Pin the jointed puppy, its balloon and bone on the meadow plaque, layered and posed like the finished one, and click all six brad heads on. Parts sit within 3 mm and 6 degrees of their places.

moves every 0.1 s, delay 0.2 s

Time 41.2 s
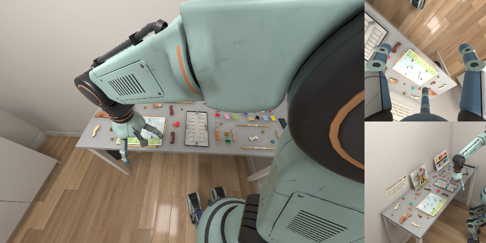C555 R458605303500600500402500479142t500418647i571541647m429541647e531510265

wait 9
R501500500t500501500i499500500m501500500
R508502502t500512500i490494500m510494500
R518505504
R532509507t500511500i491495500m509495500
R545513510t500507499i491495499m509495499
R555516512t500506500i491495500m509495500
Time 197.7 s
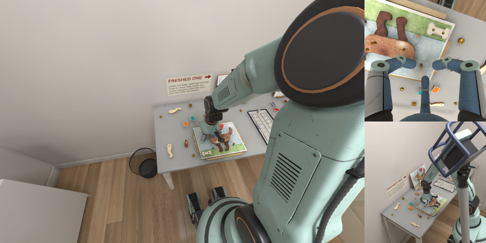C555 R528649330501600500401501511036t500473633i522512632m478513632e541515281

R435500491500518501500
R437501491500516501500
R447504492499512502500
R460508495499507502500
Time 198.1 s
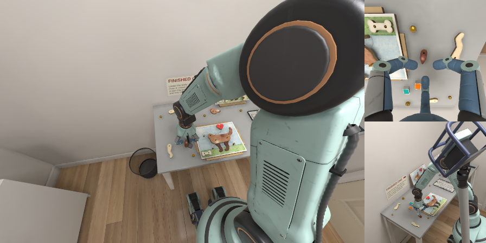C555 R499649326501600500407501536035t500475632i522513632m478513632e531517282

R476514497500503501500
R490518499500501501500
R497513500
R499505500
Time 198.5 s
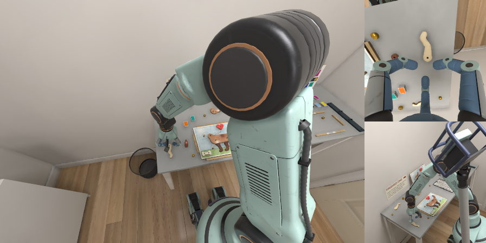C555 R482652323501600500412501547035t500475632i522513632m478513632e522522285

hold
hold
R500513501
R500525502
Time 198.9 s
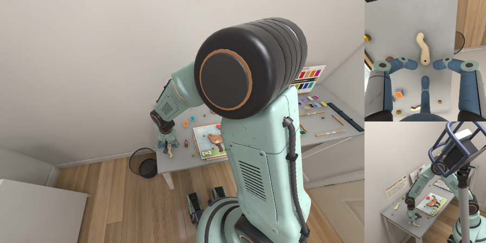C555 R480655323500600500412500548035t500475632i522513632m478513632e520523287

R500524502
R500517501
R500508500
hold
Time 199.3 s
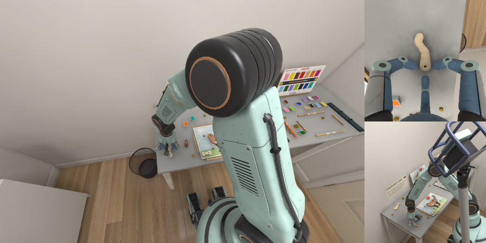C555 R481663323500600499412500548035t500475632i522513632m478513632e517528291

hold
Rt500504500i496498500m504498500
hold
Rt500504500i496498500m504498500
Rt500503500i496497500m504497500
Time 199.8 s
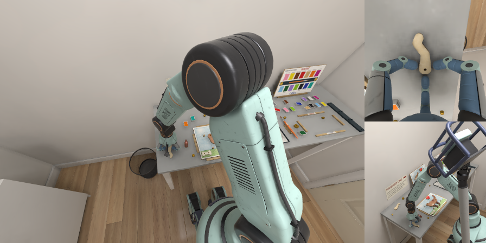C555 R480665324500600500412500548034t500475632i522512633m478513632e516529292

Rt500503500i496497500m504497500
Rt500503500i496497500
Rt500499500i499499500m501500500
R500501500t500501498i496498497m503498498
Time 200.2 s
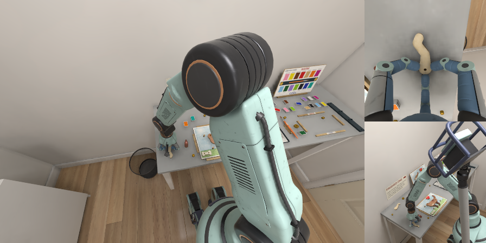C555 R480665324500600500412500548024t500480633i517510633m483510633e516529292

hold
Rt500503498i496498497m503498498
Ri497497498
hold
Rt500503499
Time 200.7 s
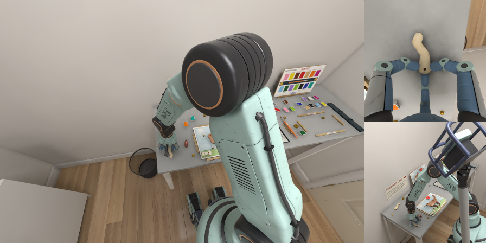C555 R480665324500600500412500548023t500479632i516510633m484509632e516529292

R500499500
R500495500
R500489500
R501479500
R501471500
R506471500500501500500
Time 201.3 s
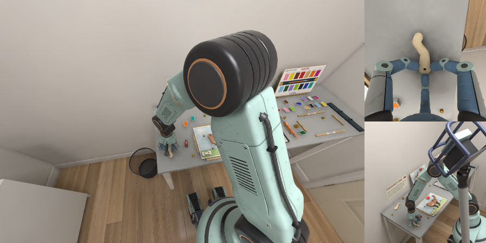C555 R480664324500600500412500548023t500479633i516510633m484509632e517528291

R513475501500503499500
R525483503500507499500
R536491504500511500500
R549496505500515500500
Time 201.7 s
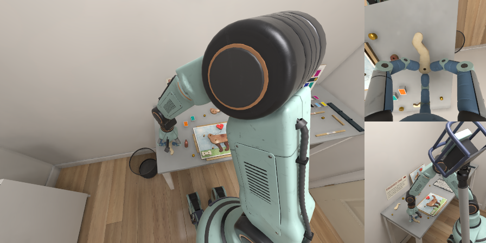C555 R483651324500600500413500550023t500479633i516510633m484509632e523521284

R558499506500518500500
R562500506500519500500i498496498
R563500507500519499500
R563500507500520499500
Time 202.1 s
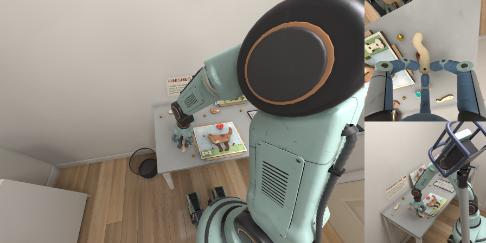C555 R504649326499600500426499567023t500479633i516510633m484509632e533516282

R562501507500519499500
R556502505500514499500
R549504505500510499500
R532508504500505499500
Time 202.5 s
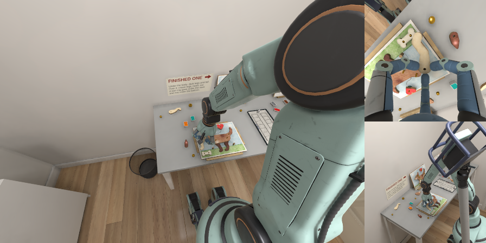C555 R531649329499600500448499585023t500478633i517509633m484509632e543514280

R516512502
R505509501t500504498m501498499
R501503500500500499500
R500500500
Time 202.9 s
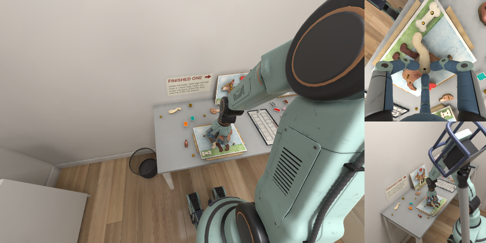C555 R546652331499600500456500590023t500478633i517509633m484509632e547515283

hold
hold
R500503500500502500500
R500505500500503500500
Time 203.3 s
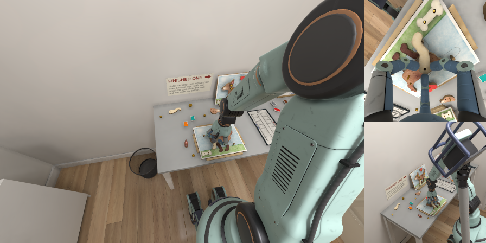C555 R546653331500600500456500590023t500479633i517509633m484508632e547516284

R500505500
R500504500
R500504500
R500505500
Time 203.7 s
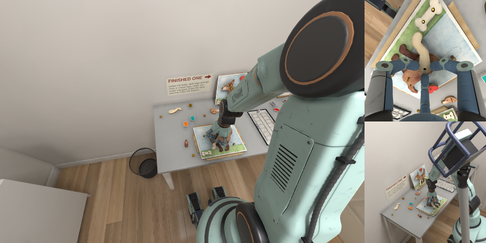C555 R546654331500600500458500591023t500479633i517509633m484508632e547517286

R500506500
R500507500
R500506500
R500504500m501500500
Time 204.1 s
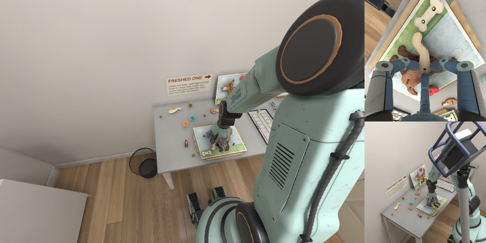C555 R546656331500600500458500591023t500479633i517509633m484508632e547518287

hold
hold
Rt500503499i498497499
Rt500501500i499499500
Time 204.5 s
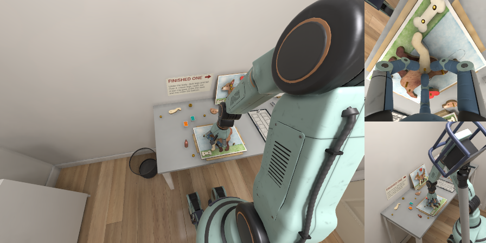C555 R546658331500600500458500591023t500479633i517510633m484509632e547519289

Rt500499500i501501500m499500500
Rt500496500i503502500m497502500
Rt500494500i505503500m495503500
Rt500493500i507504500m492505500
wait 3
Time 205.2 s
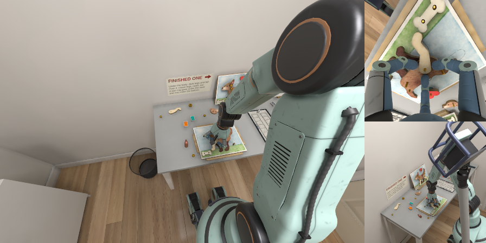C555 R546658331500600500458500591033t500474633i521512633m480511632e547519289

hold
R500498500m500501500
R500493500
R499486501
R494481505
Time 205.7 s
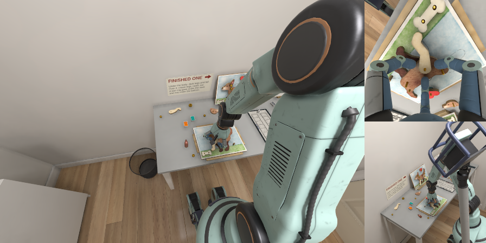C555 R546658331500600500458500591041t500471633i524514633m476514632e547519289

R488481510
R479486518500497500500
R470492526500494500500
R461497534500492500500
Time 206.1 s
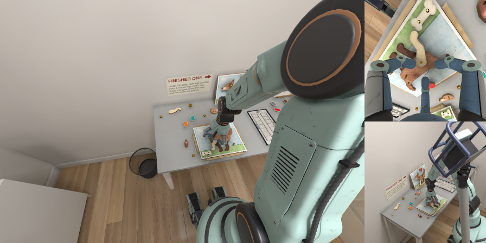C555 R544651333500600500458500591041t500471633i524514633m476514632e546516284

R456500538500490500500
R454500540500489501500
R455500539500489501500
R454500540500489501500
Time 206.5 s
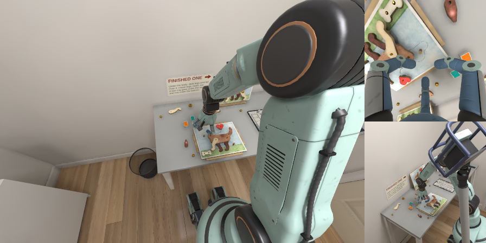C555 R527649347501600500448501585041t500471633i525514633m476514632e540520290

R454500539500489500500
R454500539501489500500
R455500539501489501500
R455500539501489501500
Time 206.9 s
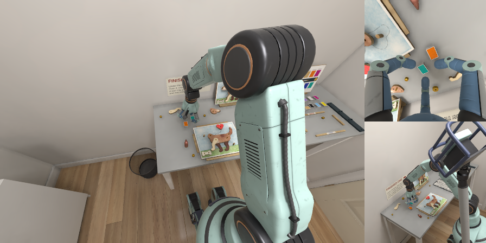C555 R507649364501600499434501575041t500471633i525514633m476514632e531530301

R457501538501490501500
R464505532501493501500
R473509524501496501500
R485514514
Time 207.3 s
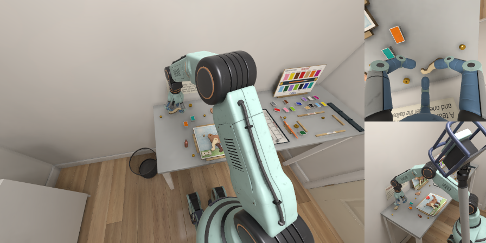C555 R488649380501600499423501564041t500471633i525514633m476514632e521545311

R494517506
R498512502
hold
hold
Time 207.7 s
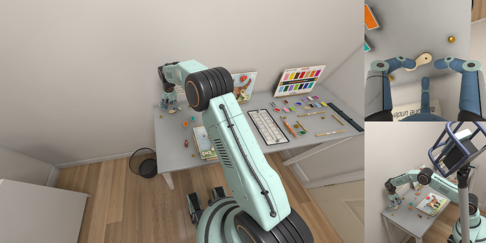C555 R480654387500600500421500561041t500471633i525514633m476514632e517557316

R500499500500500500500
hold
R500500500
R500502500
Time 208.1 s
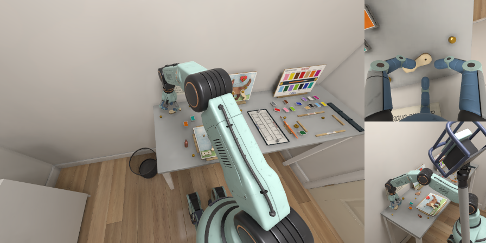C555 R479656387500600500421500561041t500471633i525514633m476514632e516557316

R500513500
R500524500
R500524500
R500517500
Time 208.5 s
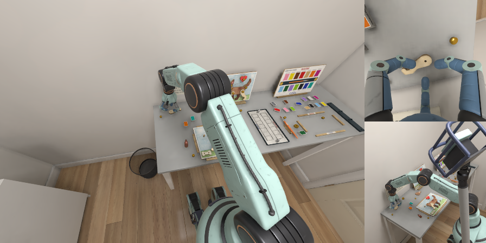C555 R479658387500600500421500561041t500471633i525514633m476514632e516558317

R501509500
hold
hold
hold
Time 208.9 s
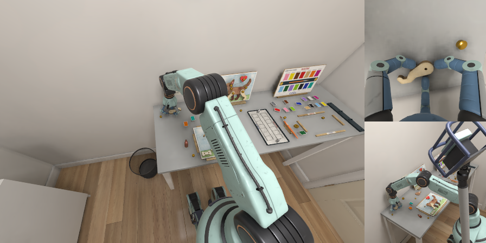C555 R480666387500600500421500561041t500471633i525514633m476514632e515562319

Rt500506499i495497499m504497500
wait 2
Rt500503500i496497500m504498500
Ri496498500m504498500
Rt500497500i496498500m504498500
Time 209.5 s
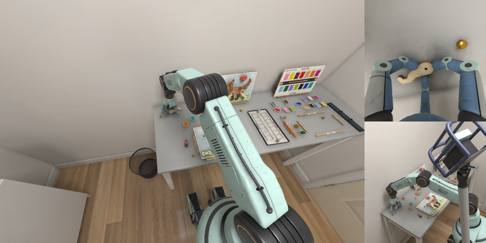C555 R480666387500600500421500561032t500476632i521512633m479512632e516562319

Rt500500499i498499498m502499498
Ri498499498m502499498
Rt500504499i498499499m503498498
hold
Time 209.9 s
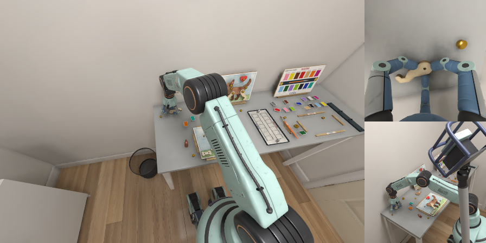C555 R480666387500600500421500561029t500475632i518510632m481511633e516562319

hold
R500495500m503497498
R500488500
R500477500
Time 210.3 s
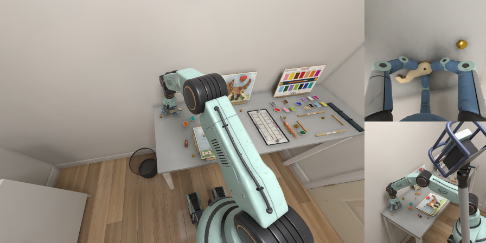C555 R480665387500600500421500561029t500476633i518510632m481512633e516562319

R501469499
R507468495500501500500
R515475489500504500500i499498499m502496498
R528484482500511500500
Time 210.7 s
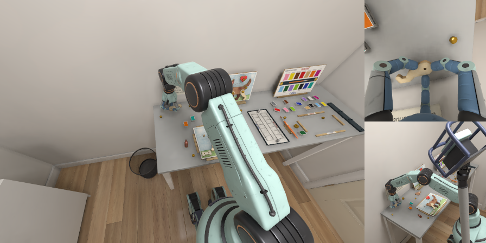C555 R480655387500600500421500561029t500476633i518510633m481511633e517557317

R539492476499517500500
R547498470499522500500
R552500467500526499500
R554500465500526499500
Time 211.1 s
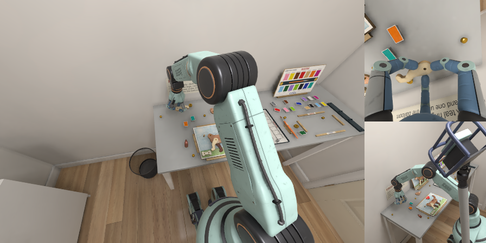C555 R494649379499600500434499575029t500476633i518510632m481511633e523543310

R553500465499526500500
R554500465499527500500
R554500466499526499500
R553500466499526499500
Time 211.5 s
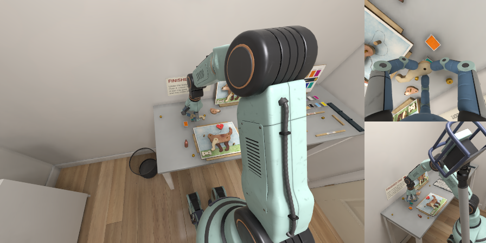C555 R517649364499600500469499595029t500476633i518509632m481511633e535529301

R552500466499526499500
R552500466499526500500
R553500466499525500500
R550501469500519499500
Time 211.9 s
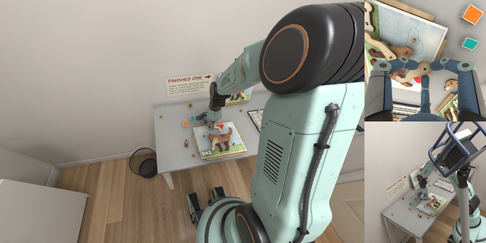C555 R541649349500600500508500600029t500476633i518509632m481511633e544521292

R543503473500511499500
R529508482499505499500
R514512492
R505509498
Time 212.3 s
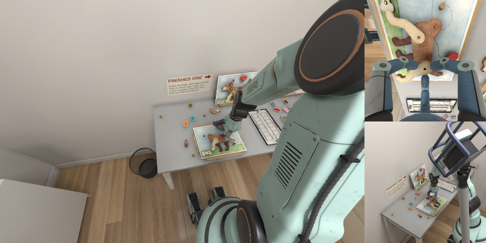C555 R561650336499600500533500595029t500476633i518509632m481511633e552516285

hold
hold
hold
R499503500
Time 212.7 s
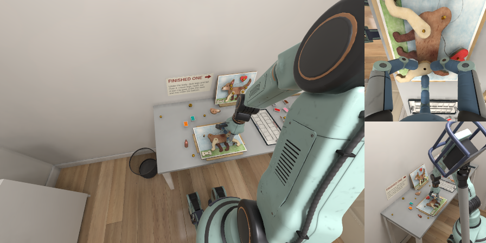C555 R563653335500600500533500594029t500476633i518509632m481511633e553517287

R499505499500499500500
R499505500
R500504500
R500504500
